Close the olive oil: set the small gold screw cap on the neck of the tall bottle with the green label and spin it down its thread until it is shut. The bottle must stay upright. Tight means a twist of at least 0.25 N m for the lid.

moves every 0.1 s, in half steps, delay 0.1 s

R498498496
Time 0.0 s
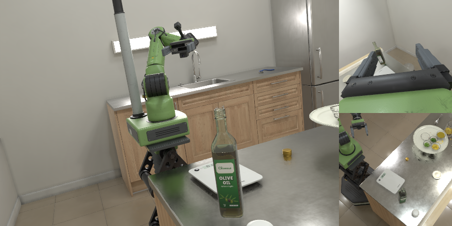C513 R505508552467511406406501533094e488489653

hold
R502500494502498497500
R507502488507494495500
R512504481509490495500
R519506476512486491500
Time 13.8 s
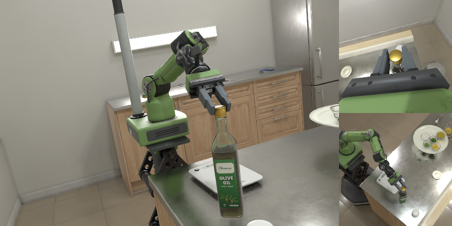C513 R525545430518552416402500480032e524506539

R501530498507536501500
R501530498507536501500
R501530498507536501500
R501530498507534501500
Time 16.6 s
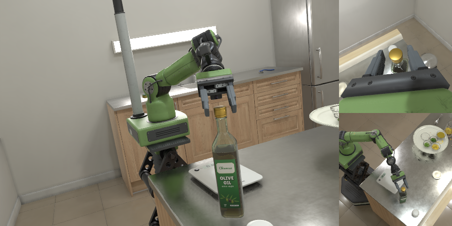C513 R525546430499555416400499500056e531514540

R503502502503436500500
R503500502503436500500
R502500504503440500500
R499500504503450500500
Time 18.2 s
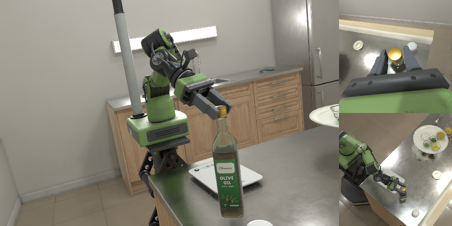C513 R526547430555558439425500433033e497512522

R500498503
R499506502502500501500
R500516500503502502500
R501520498504508501500
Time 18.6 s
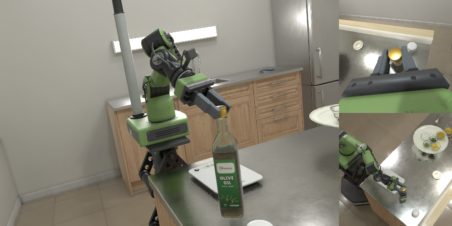C513 R526547430554558439425500433032e497512522

R501524498506516502500
R501524496506524502500
R500524497506530502500
R501526498506534502500
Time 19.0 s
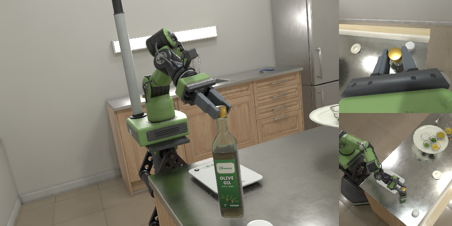C513 R526547430548557434419500442032e504511524

R501526498506536502500
R501526498508536503500e560518527
R501526498508536503500
R501528498507536501500
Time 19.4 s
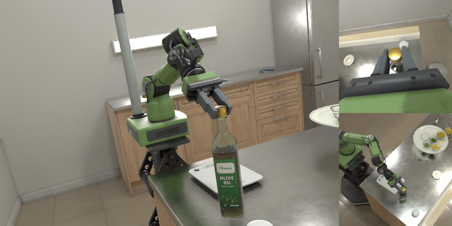C513 R525547430529558424407500464032e518511532

R500528500507534501500
R500528500507534501500
R500528500507534501500
R500528500507534501500
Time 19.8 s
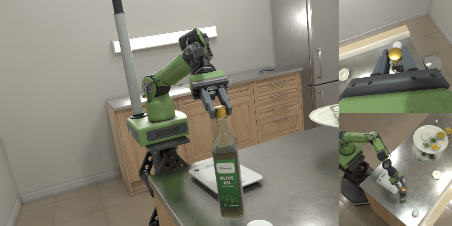C513 R525547430509558419401500489032e527513537

R500528500507534501500
R500528500507534501500
R500528500507534501500
R500528500507534501500
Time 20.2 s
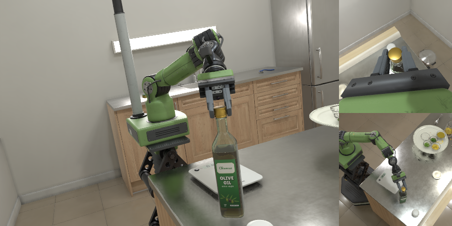C513 R524547430488558419401500515032e529515538

R500528500507532501500
R501526498506528502500
R500524497504522501500
R497514500504512498500
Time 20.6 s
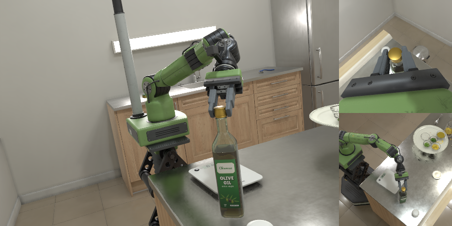C513 R524547430468557424408499538032e524517533

R499506502502504497500
R500500503
R500498503500500500524
R499496504
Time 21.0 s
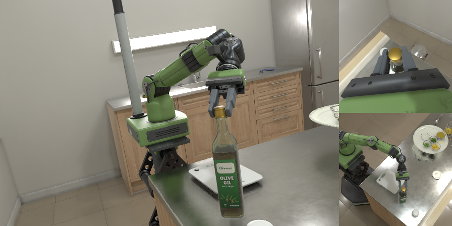C513 R524547430464558426410499543032e522517531

hold
hold
hold
hold
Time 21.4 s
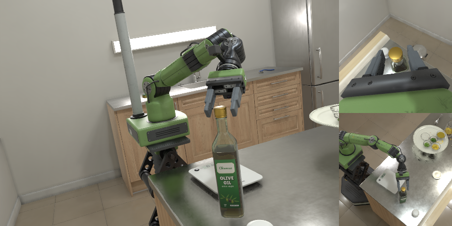C513 R524547430464557426410499543056e523517532

R499498502500496500500
R500500500500480500500
R500500500501462498500
R503496502501450498500
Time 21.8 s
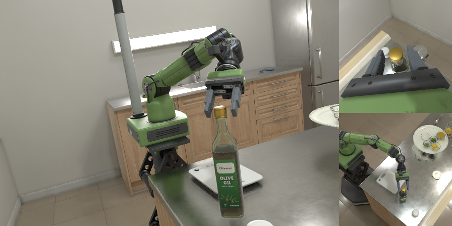C513 R524548430469558424407499537056e525516534

R503494502498444499500
R503494502498442499500
R502496501498442499500e473492479
R502496501498440499500
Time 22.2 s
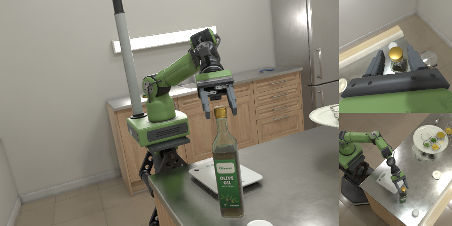C513 R525547430501558418400499498056e529515538

R503498502501440498500
R503498502501440498500
R503498502501442498500
R502496504501450498500
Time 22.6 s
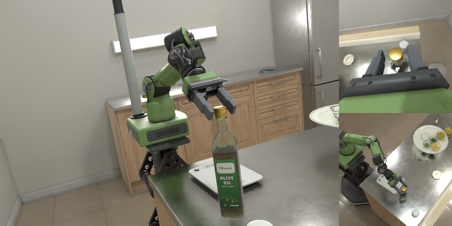C513 R526547430536558427410500455056e516513529

R501496506500460500500
R501498506498478499500
R501498506
hold
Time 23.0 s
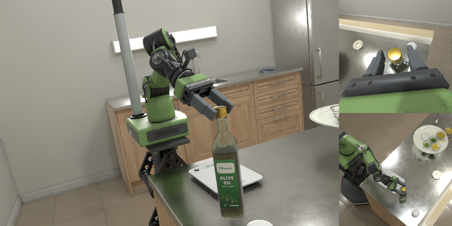C513 R526547430555557440426500432056e497513521

hold
R499498502500500500460
R499498502500500500460
R499498502500500500460
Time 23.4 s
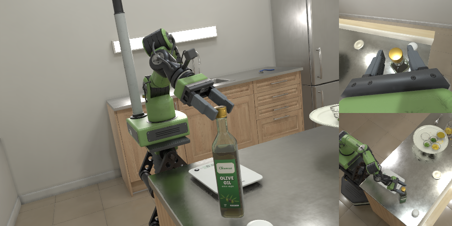C513 R526547431556557440427500432056e497513521

hold
R499498504500500500460
R499498504500500500465
R500500503
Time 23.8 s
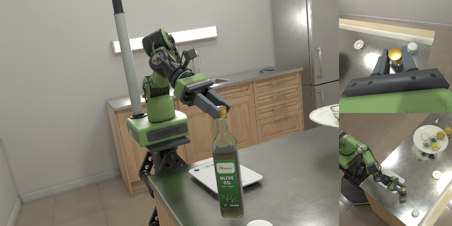C513 R526547431556557440427500432032e497513521

R500508500503500502500
R501516498506502502500
R501520498506508502500
R501524498506514502500
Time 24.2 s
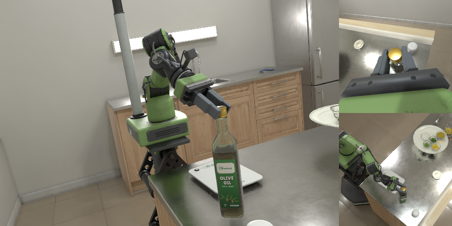C513 R526547430556558440426500432032e495514521

R501524498506524502500
R501526498506532502500
R501526498506536502500
R501526498508536503500
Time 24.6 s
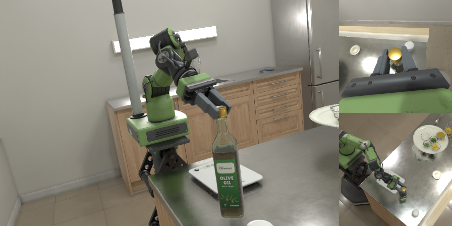C513 R526547430545557432417500445032e508513525

R501526498508536503500
R501526498507534501500
R501528498507534501500e545522520
R501528498507534501500
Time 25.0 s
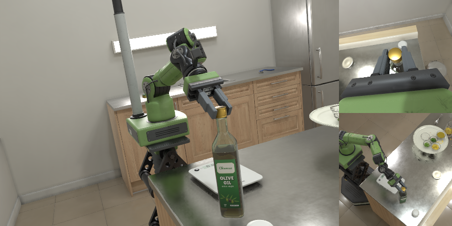C513 R525547430526558422405500468032e521513532

R500528500507536501500
R502528501507534501500
R502528501509534502500
R502528501507534501500
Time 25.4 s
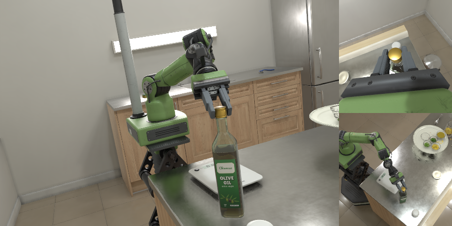C513 R525547430505557418400500494032e528516537

R502528501507534501500
R502528501507534501500
R500528500507534501500
R500528500507532501500
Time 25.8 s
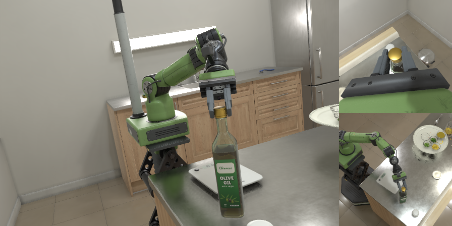C513 R524547430484558420402500520032e529517537

R501526498507528501500
R501524498506522499500
R500516500503512500500
R500506503501504498500
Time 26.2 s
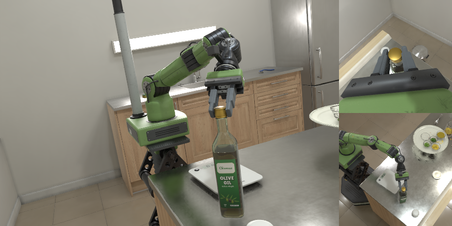C513 R524547430467557425408499540032e521517531

R500502503
R500498503500500500525
R500496503
hold
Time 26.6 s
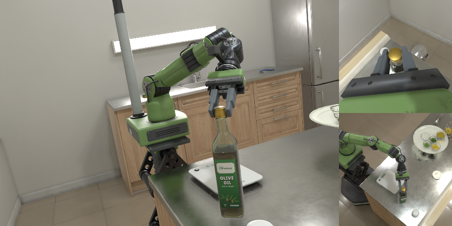C513 R524547430465557426409499542032e522517531

hold
hold
hold
R499500502500496500500
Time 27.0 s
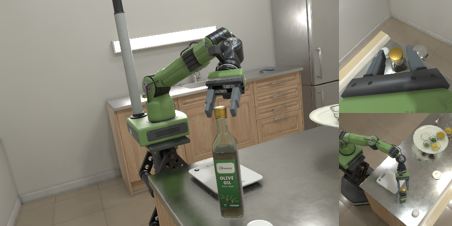C513 R524547430465557426409499542057e522517531

R498502499500482500500
R500500500498464499500
R502496501496450499500
R504494501496442499500e526506523
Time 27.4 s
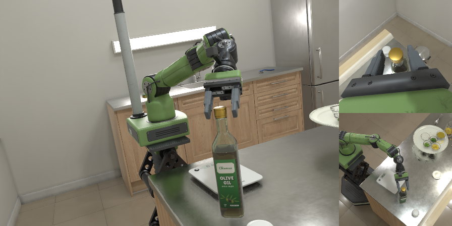C513 R524548430476557422404499529057e528518535

R504498498496438499500
R502500497496438499500
R504500495494438498500
R507498498495436496500
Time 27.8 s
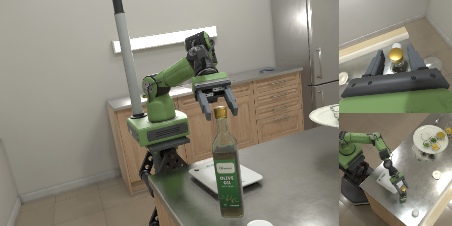C513 R525548429513555417401499484057e529518536

R509498502497436498500
R508498503497438498500
R505498504498446496500
R503496505498456496476
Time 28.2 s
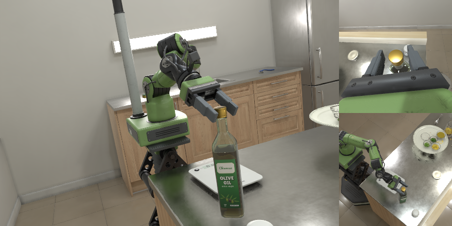C513 R527548429550552430419499442057e510516525

R504498508500472497500
R502500507501488498500
hold
R502498504
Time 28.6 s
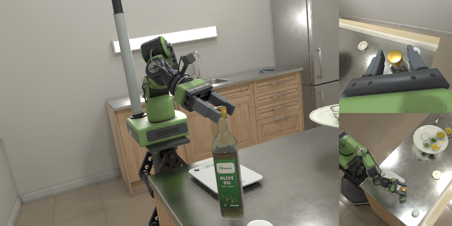C513 R528548429564550442433500426050e493517519

hold
hold
R500504503
R500510503
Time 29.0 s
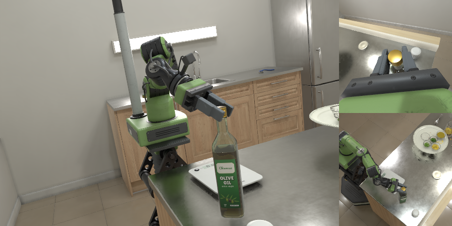C513 R528548429564551443433500425033e493517519

R500512500
R500510500502500501468
R500512500
hold
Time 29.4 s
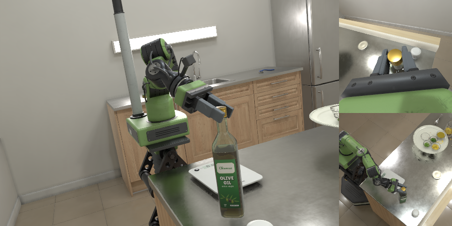C513 R528549429565550442434500425033e493518518

hold
hold
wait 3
R500516500504502501500
R501520498506502502500
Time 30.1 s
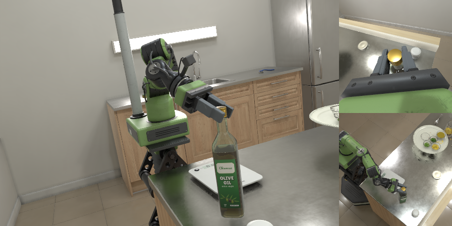C513 R528549429565550442434500425032e493518518

R501526496508510503500
R501530493508518503500
R501534493508534503500e594510526
R499538492508546503500e617516538
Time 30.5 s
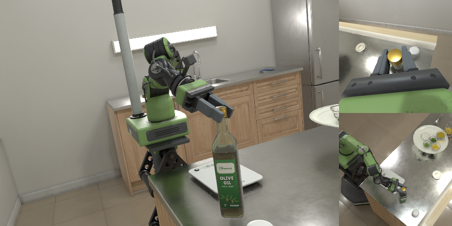C513 R528549429559550437427500432032e498518520

R499540492509552505500e611520546
R499544492510554503500
R498544493510554500500
R498546496512554501500
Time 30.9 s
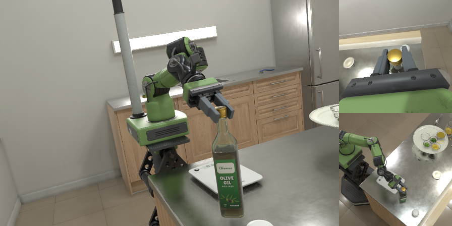C513 R526549428532550420407500463032e520519529

R505504494500480500500
hold
hold
R500504500
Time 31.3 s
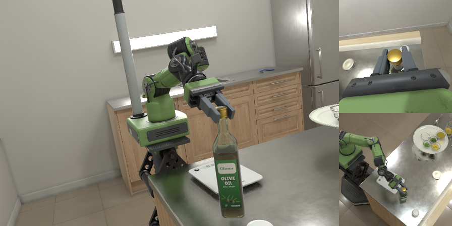C513 R526549427535550421408500460032e521518530

hold
R502510501502500501500
R500520500504500501500
R500528497507506501500
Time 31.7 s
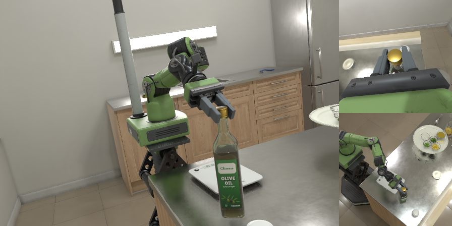C513 R527549427535550421409500460032e521518530

R501534496507512501500
R501538496509524502500
R499542494510536503500
R498544493510544503500
